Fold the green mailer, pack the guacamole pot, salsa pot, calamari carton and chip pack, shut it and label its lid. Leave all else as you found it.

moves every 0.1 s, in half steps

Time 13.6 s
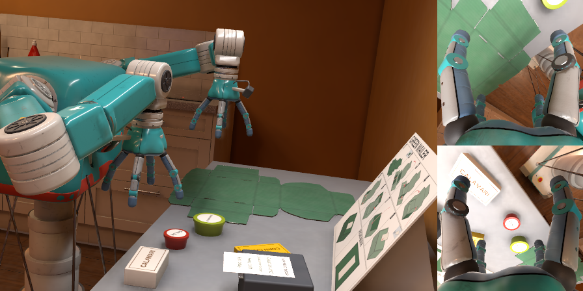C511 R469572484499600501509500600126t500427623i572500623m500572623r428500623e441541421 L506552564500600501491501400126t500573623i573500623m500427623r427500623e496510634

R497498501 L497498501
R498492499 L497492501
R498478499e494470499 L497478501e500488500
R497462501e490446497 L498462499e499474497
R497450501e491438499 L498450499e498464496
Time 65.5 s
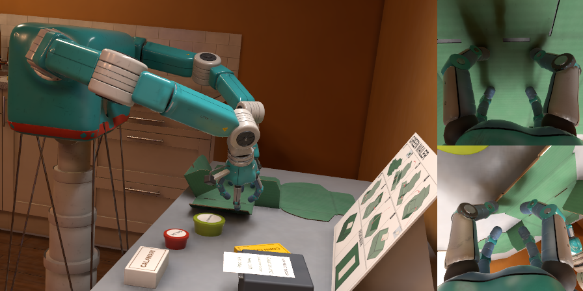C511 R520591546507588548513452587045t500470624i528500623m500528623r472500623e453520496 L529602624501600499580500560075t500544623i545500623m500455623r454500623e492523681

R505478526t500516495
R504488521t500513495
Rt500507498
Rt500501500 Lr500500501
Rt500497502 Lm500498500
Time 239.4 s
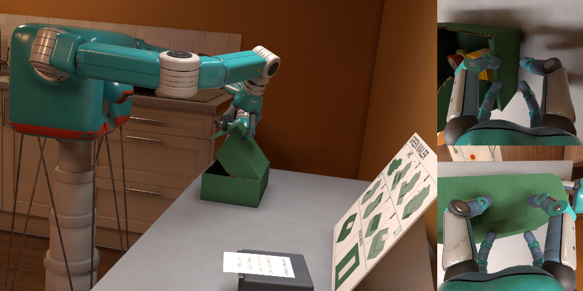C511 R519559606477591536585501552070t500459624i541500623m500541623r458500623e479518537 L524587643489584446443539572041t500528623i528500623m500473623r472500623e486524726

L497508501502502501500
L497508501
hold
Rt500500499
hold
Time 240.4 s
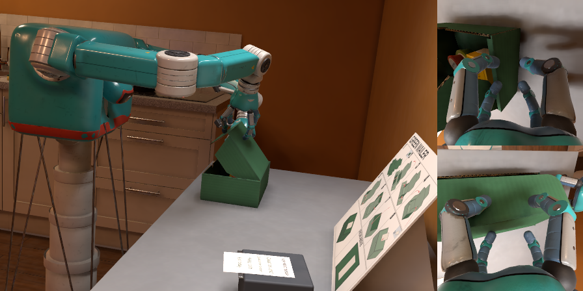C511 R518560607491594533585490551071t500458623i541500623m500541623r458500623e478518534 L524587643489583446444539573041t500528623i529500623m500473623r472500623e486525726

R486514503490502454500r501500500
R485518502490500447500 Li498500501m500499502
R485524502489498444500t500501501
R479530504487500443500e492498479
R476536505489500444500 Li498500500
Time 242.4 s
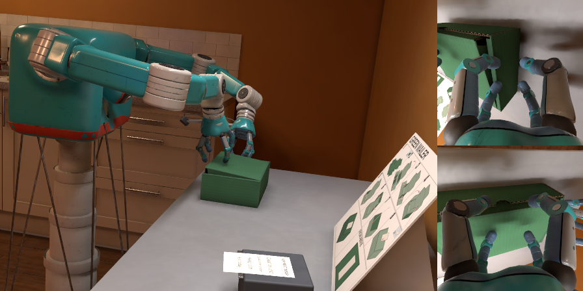C511 R505581610512595529581473552070t500458623i541500623m500541623r460500623e474525525 L524587643489583446444540573042t500528623i527500623m500472623r472500623e486525726

R495510501506500522500 Li501500501
R495512501r502500500
R495514501500500500500r501500500
R496512500499500495500r499500500 L496510500
Rr498500501
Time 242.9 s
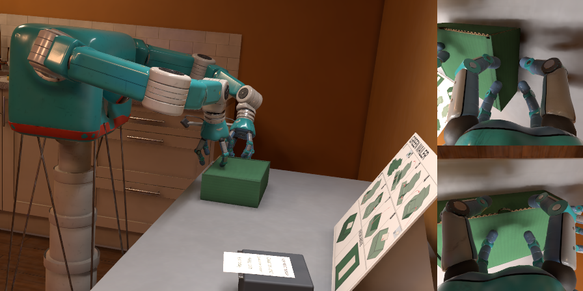C511 R504584610508595530582477552070t500458623i541500623m500541623r462500623e474528526 L524587643489583446444540573042t500528623i527500623m500472623r472500623e486525726

Rr497500501
Rr496500501
Rr495500501
R500502500
R500506500r494500501 Lm500498502
R501508498r494500501
R501508498r493500501 Li502500500
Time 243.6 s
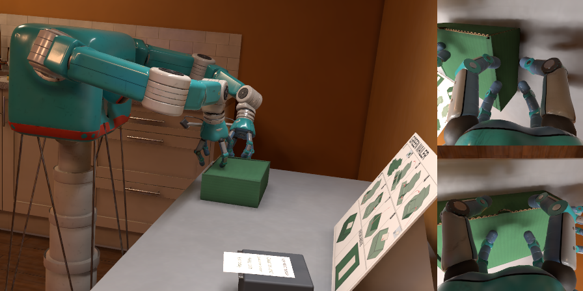C511 R504584610508595530582476552070t500458623i541500623m500541623r462500623e474528526 L524587643489583446444540572042t500528623i528500623m500472623r472500623e486525726

R501510498
Rr491500501
R501510498 Li499500500
Rr490500502 L497512498i499500500
Rr489500502
Rr488500502 L497512498503500502500
hold
Rr487500502
R501486498t500508500i491500500m500492500r505500502 L497496501
R501444498502502504500t500512500i488500499m500488500r510500501 L499470509503498502500
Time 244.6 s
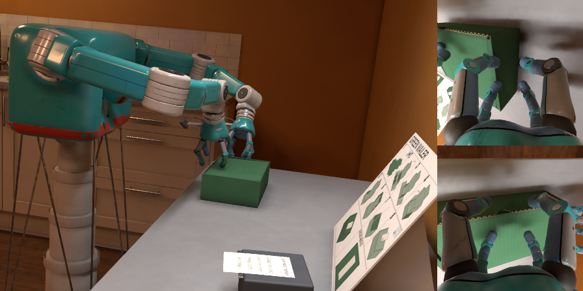C511 R504583610508595529582477553068t500460623i540500623m500541623r458500623e474527526 L524587643489584446443539572043t500528623i528500623m500471624r472500623e486525726

R503422499502500504500t500512500i488500500m500488500r512500500 L501446510
R498440499t500512500i487500500m500488500r513500499 L499444506m500501499
R500464496t500511500i488500500m500488500r513500499 L499454502501506498500m500502498
R503480488497498501500t500503499i494500498m500494498r507500498 L505462496505512496500
R502488480494496499500t500513494i480500491m500480491r521500491 L507464492507520492500
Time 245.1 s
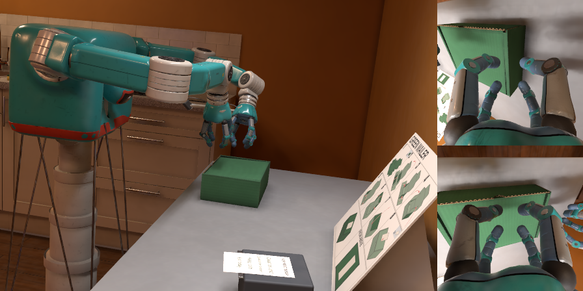C511 R505570608506595529582478553033t500477623i523500623m500524623r477500623e474521525 L525575644488585448446538575042t500528623i528500623m500472623r472500623e486518727

R498490476495496497500t500502500i498500500m500497500r503500500 L509464489509528489500e513476470
R498490468494494494500t500511496i485500494m500485494r514500494 L510468483510536487500e519476456
R499490460492492493500t500496503i505500504m500506504r494500504 L515470479512546484500e521476445
R498490452490490494500t500503499i494500498m500495498r505500498 L514474476517556480500
R497488447489488491500t500511495i484500491m500484492r516500492 L516474473519564476500
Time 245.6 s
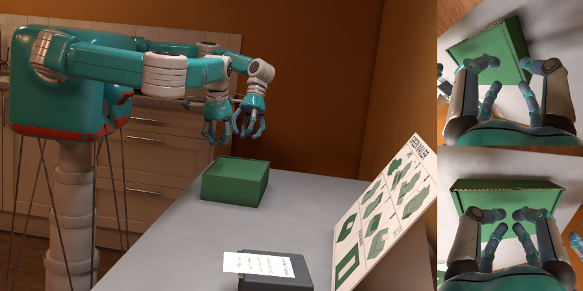C511 R505568598509597523577478560019t500482621i514500621m500515620r485500620e472518519 L529567640484592464485533593042t500528623i528500623m500472623r472500623e491512714

R495492439487486490500t500500501i499500500m500499500r500500501e476480458 L518480466520572475500
R496494432486484489500t500495504i510500505m500509505r491500505e473478456 L521482461522580471500
R496494425485482486500t500491505r487500506e468480453 L521484457523586469500
R494494420483480485500 L520490454526588469500
R494492413481478484500i504500501 L515492463520568475500
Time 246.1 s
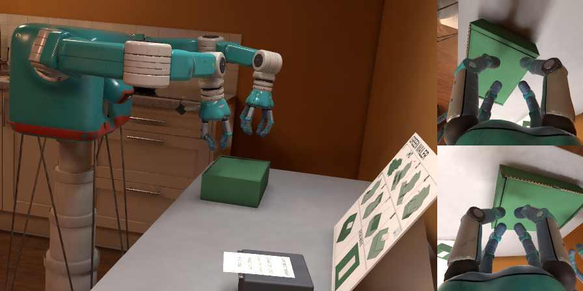C511 R505567578518598512563479574024t500481623i518500623m500518623r482500623e464512506 L535563629495600496562506578042t500528623i528500623m500472623r472500623e494506689

R494494405480476483500m500501500 L506496482510532487500
R493494398476474481500
R492494393474472477500 L499498502
R492496385473470475500
R491496378471468474500
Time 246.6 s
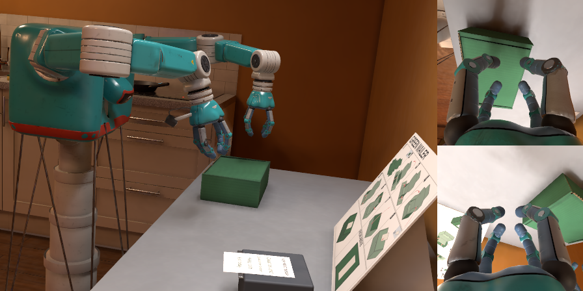C511 R504566549536593498538487592026t500481623i519500623m500519623r481500623e445507489 L536563627500600501572499569042t500528623i528500623m500472623r472500623e493505685

R491496371468464472500
R489496366466462471500
R490496357465460470500
R489496351464458467500
R489496351464458467500
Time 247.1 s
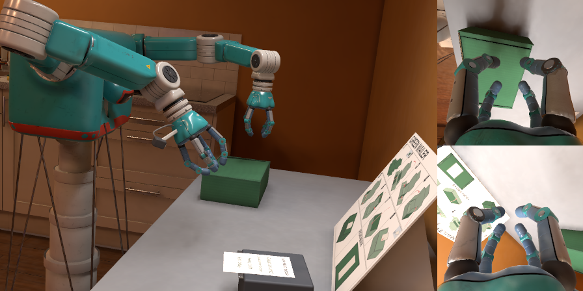C511 R503565510564576490501512599026t500481623i519500623m500519623r481500623e411499479 L536563627500600500572499569042t500528623i528500623m500472623r472500623e493505685

R491496355466460468500
R494498370471466471500
R493498419482478483500
R494498464491488492500
R499496478494494494500
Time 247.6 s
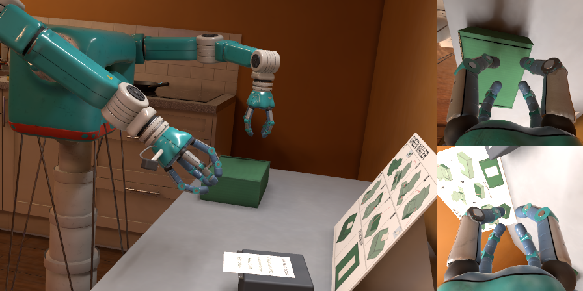C511 R501565482580559495480535592026t500481623i519500623m500519623r481500623e397493480 L536563627500600500572499569042t500528623i528500623m500472623r472500623e493505685

R499496478496496495500
R498496476496496495500
R499496478496494495500
R499496478494494494500
R497498477494494494500
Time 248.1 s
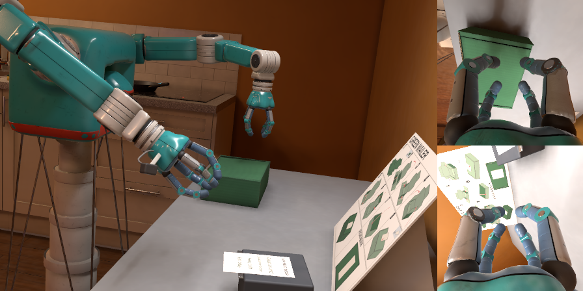C511 R501565476583555496478540589026t500481623i519500623m500519623r481500623e397493480 L536563627500600500572499569042t500528623i528500623m500472623r472500623e493505685

R498498480
R498498487498498496500
R497498493
hold
R499496497500498500500
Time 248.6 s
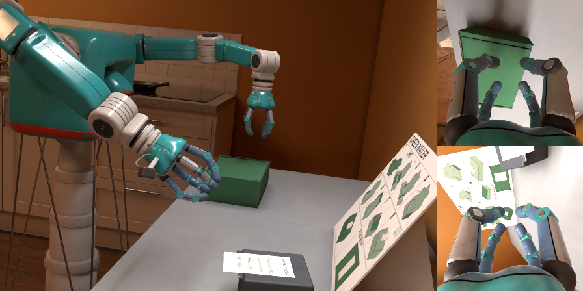C511 R501565473585553497477542587026t500481623i519500623m500519623r481500623e397493480 L536563627500600500572499569042t500528623i528500623m500472623r472500623e493505685

hold
hold
hold
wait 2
R497496501
hold
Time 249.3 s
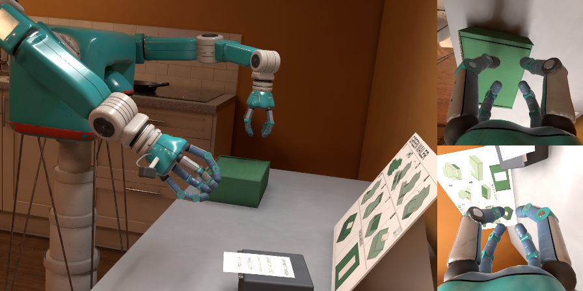C511 R501565473584554497476542587026t500481623i519500623m500519623r481500623e397493480 L536563627500600500572499569042t500528623i528500623m500472623r472500623e493505685

R497496501
hold
hold
R499496490498498496500
R499498483496496495500
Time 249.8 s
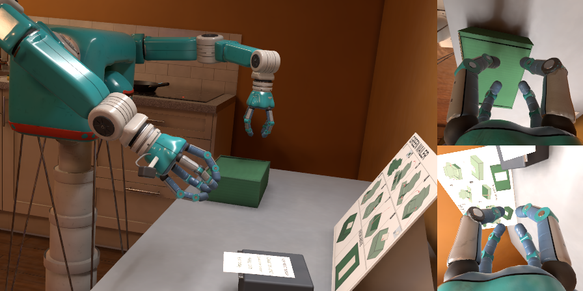C511 R501565472585553497476544587026t500481623i519500623m500519623r481500623e397493480 L536563627500600500572499569042t500528623i528500623m500472623r472500623e493505685

R498500480498496496500
R497500477498496496500
R495498476496494495500
R496498467492492493500
R496500456491490492500
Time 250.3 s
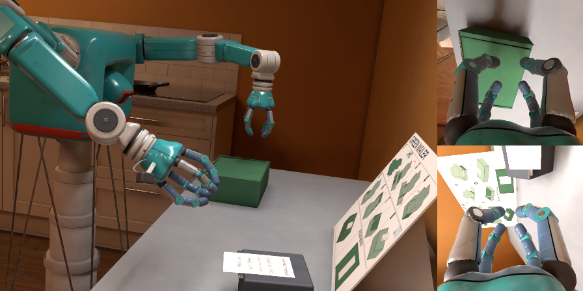C511 R501565465588548500474549583026t500481623i519500623m500519623r481500623e398495479 L536563627500600500572499569042t500528623i528500623m500472623r472500623e493505685

R496502449491490492500
R496502449492488490500
R496498449490488489500
R496500449489490491500
R496500449489490491500
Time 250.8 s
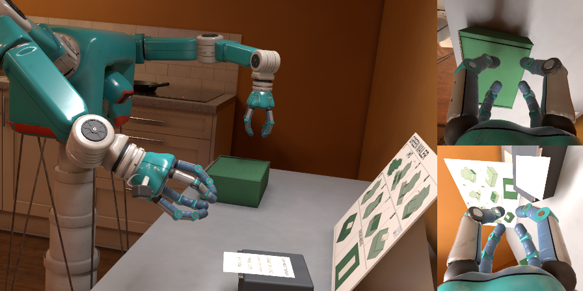C511 R500566451591541505470558575026t500481623i519500623m500519623r481500623e401500478 L536563627500600500572499569042t500528623i528500623m500472623r472500623e493505685

R495500453490490489500
R497498470494494494500
R499498490498498499500
hold
hold
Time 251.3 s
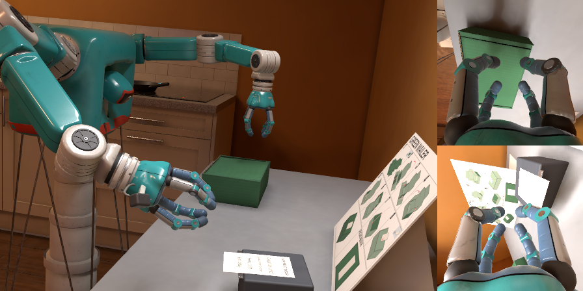C511 R500566444592537508468563571026t500481623i519500623m500519623r481500623e404504477 L536563627500600500572499569042t500528623i528500623m500472623r472500623e493505685

R498544503499500497500
R497588505499500495500e533554496
R501588505501500494500
R508560502501500494500
R518538501
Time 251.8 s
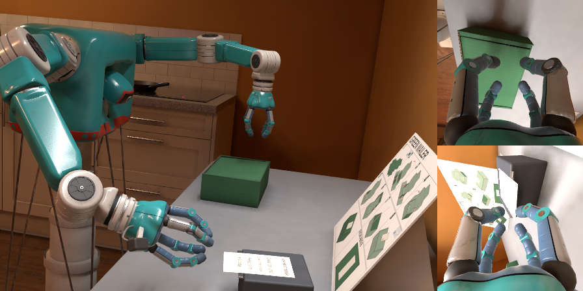C511 R501584445594533509471564571026t500481623i519500623m500519623r481500623e411516477 L536563627500600500572499569042t500528623i528500623m500472623r472500623e493505685

R529522499499502497500
R532512498499502497500
R528504500499500497500
R525500501499500497500
R521498501499500497500
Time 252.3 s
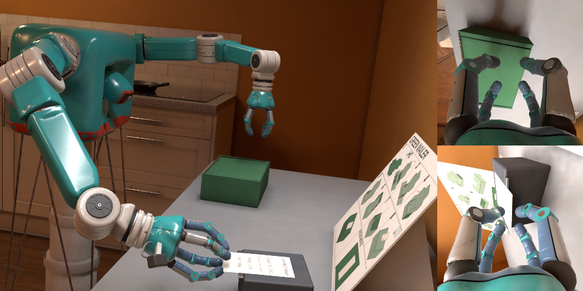C511 R509588445595531508472565571026t500481623i519500623m500519623r481500623e417523478 L536563627500600500572499569042t500528623i528500623m500472623r472500623e493505685

R512498500
R503498499
hold
hold
Rt500505500i496500500m500496500r504500500
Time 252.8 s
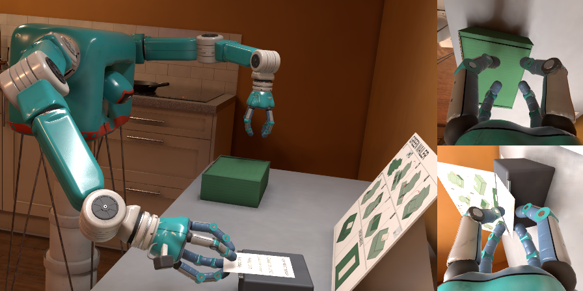C511 R510588445595530508473565571026t500481623i519500623m500519623r481500623e419524478 L536563627500600500572499569042t500528623i528500623m500472623r472500623e493505685

Rt500506500i495500500m500495500r505500500
Ri495500500m500495500
Rt500506500i495500500m500495500r505500500
Rt500505500i495500500m500495500r505500500
Rt500506500i495500500m500495500r505500500
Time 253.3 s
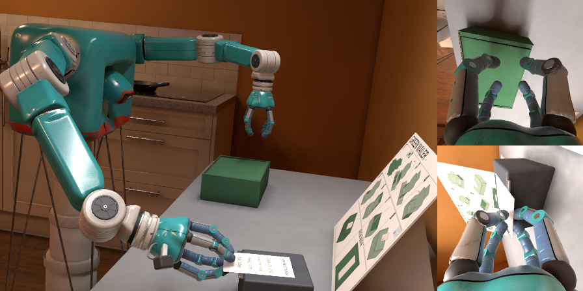C511 R510588445595531508473565571011t500489624i513500623m500513623r487500623e418524478 L536563627500600500572499569042t500528623i528500623m500472623r472500623e493505685

Rt500506500i494500500m500494500r505500500
Rt500506500i494500500m500494500r505500500
Rt500501500i494500500m500494500r506500500
Rt500500499m500498499r506500500
Rt500504498i496500498m500495498r503500499
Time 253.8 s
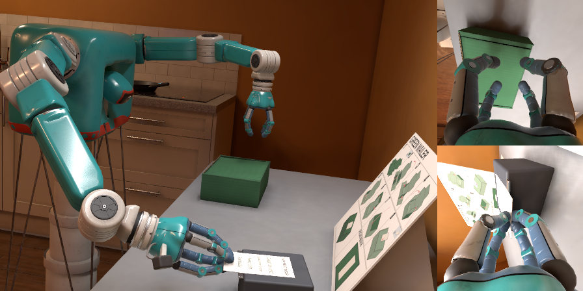C511 R510588445595531508473565571004t500492624i509500625m500509625r492500625e418524478 L536563627500600500572499569042t500528623i528500623m500472623r472500623e493505685

Rt500509496i492500495m500491495r507500495
Rt500512494i487500492m500486492r512500492
Ri487500492r512500492
Rt500509495i489500494m500489494r510500494
hold
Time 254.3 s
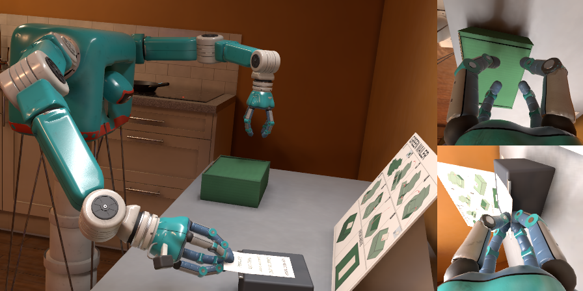C511 R510588445595530508473565571000t500494624i507500624m500507624r493500623e418524478 L536563627500600500572499569042t500528623i528500623m500472623r472500623e493505685

hold
hold
hold
Rt500510495i489499494m500488494r511500494
R497500501i488499493m500488493
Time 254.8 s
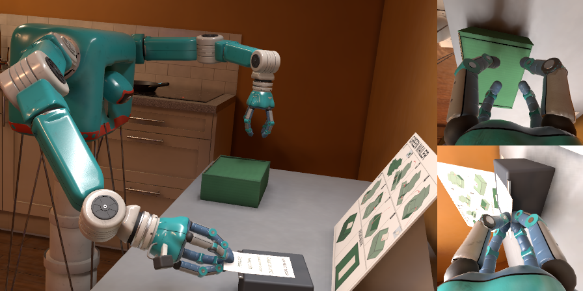C511 R510588445595530508473565571000t500494624i507500624m500508624r493500623e418524478 L536563627500600500572499569042t500528623i528500623m500472623r472500623e493505685

Ri488499493
Ri488499493
Rt500511494i487499492m500487492r512500493
R497496501i486499491m500486491r514500491
R497492501501500498500i486499491
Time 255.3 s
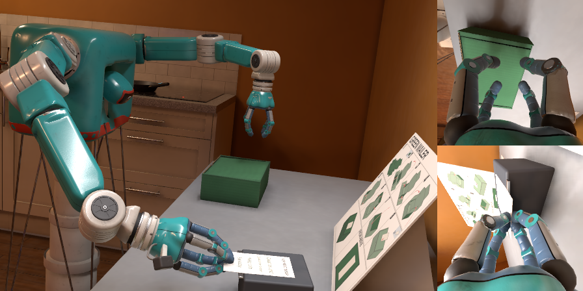C511 R510588445595530508473565571000t500494624i507500624m500507624r493500623e418524478 L536563627500600500572499569042t500528623i528500623m500472623r472500623e493505685

R497486501i486499492r513500492
R495476501499500497500t500512493i486499492m499486492r513500492
R493466500499500495500i486499492m499486492
R490452501i486498491m499487492
R491438499500500496500i486498492m499487492
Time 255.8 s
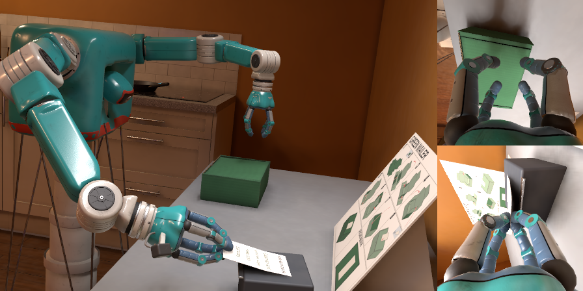C511 R509581445596528508475566571000t500494624i507500623m500507623r493500623e415519477 L536563627500600500572499569042t500528623i528500623m500472623r472500623e493505685

R492434502501500494500i486498492m499487492
R489438503i486498492
R488460509499500497500i486498492m499487493
R490480517i486498492m499487493
R493490531i486498492m499487493
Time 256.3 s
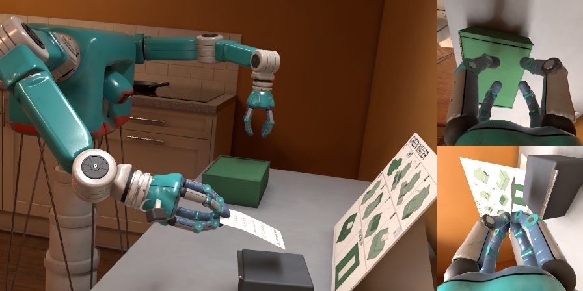C511 R507569447597524508478567571000t500494624i507500623m500507623r493500623e409510477 L536563627500600500572499569042t500528623i528500623m500472623r472500623e493505685

R495492548501502498500i486498492m499487492
R495492567i486498492m499487492
R497492580500502500500i486498492m499487492
R500494593499502502500i486497492m499487493
R501494608499502502500i486497492m499487493
